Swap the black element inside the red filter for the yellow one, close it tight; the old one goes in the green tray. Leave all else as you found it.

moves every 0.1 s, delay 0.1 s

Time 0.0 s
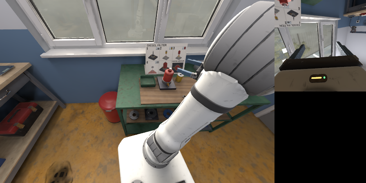C549 R565577366428510569431502427110e543518284

hold
R500501504495497500500
R499503511487493499500
R500506521477490497500
R500509528469488495495
R501511533465488491500
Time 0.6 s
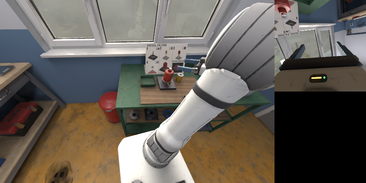C549 R564579373421530553441482421105e547520290

R503514536463490487487
R504517538464494483500
R505520539466498479482
R507523540469501474500
R508525541473504470482
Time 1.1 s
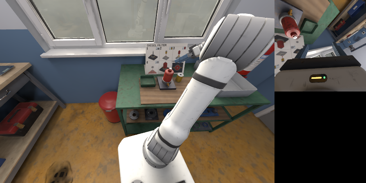C549 R566589392435575512437456436078e553526310

R509527541479508467500
R510529538486510466491
R510527533492510468500
R508525527497509473500
R507521520500508478500
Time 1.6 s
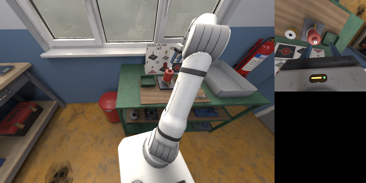C549 R571602411484599497412484456061e548533325

R505516513502506484500
R503510507502504490500
hold
hold
hold
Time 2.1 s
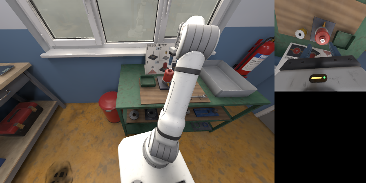C549 R572607415500600500408500461061e545533327

hold
hold
R498501499500496499500
R496502499500491499500
R494504499500489500500
R495506499500489500489
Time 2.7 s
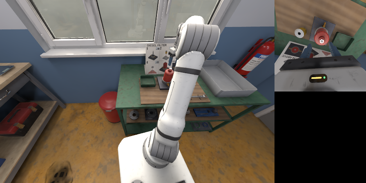C549 R571608414500600500412500452061e545532326

R497510499500492500500
R497513499500496500477
R499517500
R500518500500500500484
R500518500
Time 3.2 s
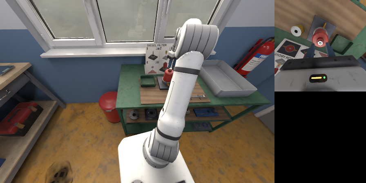C549 R570615414500600500416500446029e545533327

R500515500
R500510500
hold
hold
R500499499500500500482
hold
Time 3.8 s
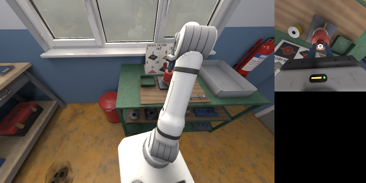C549 R570619414500600500416500446029e545534328

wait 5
R500500500500500500493
hold
hold
R500500500500500500504
hold
hold
R500500500500476500500
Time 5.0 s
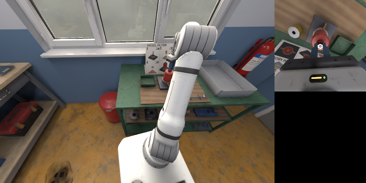C549 R570619414500600500416500446017e545533328

R500500500500452500500
R500500500500439500500
R500500500500439500500
R500500500500439500500
R499500500500438499500
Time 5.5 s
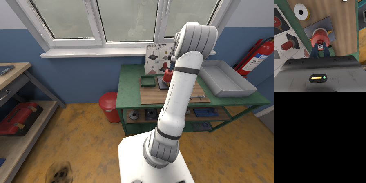C549 R570619414500600500495500400017e545533328

R499500500500438499500
R499500499499438499500
R500500499499439500500
R500500499499439500500
R500500499499439499500
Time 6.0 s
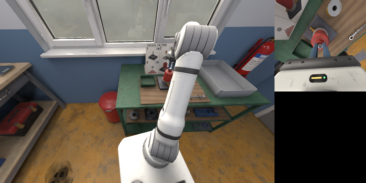C549 R570619414500600501586500449017e545533328

R500500499499438499500
R500500499499438499500
R500500499499438499500
R501500499499439499500
R501500499499439499500
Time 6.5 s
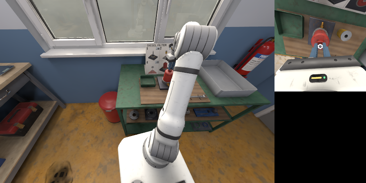C549 R570619414500600500586500551017e545533328

R501500499500439499500
R501500499500438499500
R501500499500438499500
R501500499500438499500
R501500499500439499500
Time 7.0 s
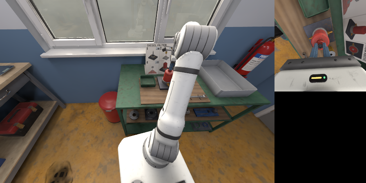C549 R570619414500600500495500600017e545533328

R501500500500439499500
R501500500500439499500
R501500500500442499510
R501500500500462499509
hold
